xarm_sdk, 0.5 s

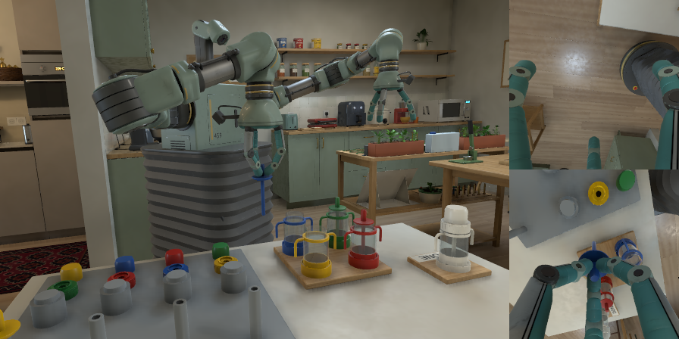R 432 -257 249, -1 0 -100, 0 100 0, 6, tips 0 -11 146, 10 5 146, -10 6 146. L 526 339 336, 0 0 -100, 0 -100 0, 142, tips 0 82 147, 71 -41 147, -71 -41 147. Base. Camera 858 -842 373, -60 78 -17, 80 60 -4
right.set_servo_cartesian([431.8, -257.4, 248.7, -179.7, -0.3, -179.9])
right.set_gripper_position(38)
right.move_thumb(0.0, -10.6, 145.9)
right.move_index(9.8, 5.5, 146.2)
right.move_middle(-10.4, 5.6, 145.7)
left.set_servo_cartesian([526.2, 339.0, 336.2, 180.0, 0.1, 0.0])
left.set_gripper_position(850)
left.move_thumb(0.0, 82.0, 146.6)
left.move_index(71.1, -41.0, 146.5)
left.move_middle(-71.1, -41.0, 146.5)
base.move(0.0, 0.0, 0.0)

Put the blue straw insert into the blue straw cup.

right.set_servo_cartesian([438.0, -142.9, 236.3, -179.9, -0.2, -169.0])
right.set_gripper_position(0)
right.move_thumb(0.0, 1.4, 139.5)
right.move_index(-5.4, -3.5, 137.0)
right.move_middle(4.9, -2.9, 136.4)
left.set_servo_cartesian([526.3, 339.7, 336.0, 180.0, 0.0, 0.0])
